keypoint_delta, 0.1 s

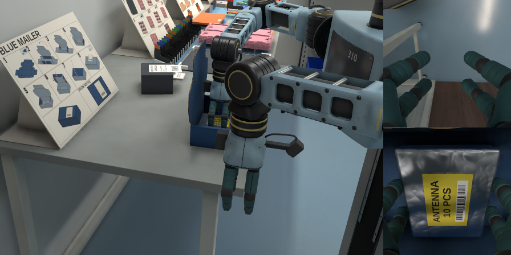R 106 561 1098, 0 100 0, -20 0 -98, 92, tips 18 -54 131, 19 55 132, -19 54 131, -19 -54 132. L 104 450 597, 0 100 1, -22 1 -97, 36, tips 19 26 131, 19 -26 131, -19 -27 131, -19 26 131. Base. Camera 592, 2 47 88, 100 -4 0

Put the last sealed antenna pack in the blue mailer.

R500500501499500495500500504t500499500i500501500m500501500r500499500 L500500500499500496501500505t500499500i500500500m500500500r500500500 B500500500
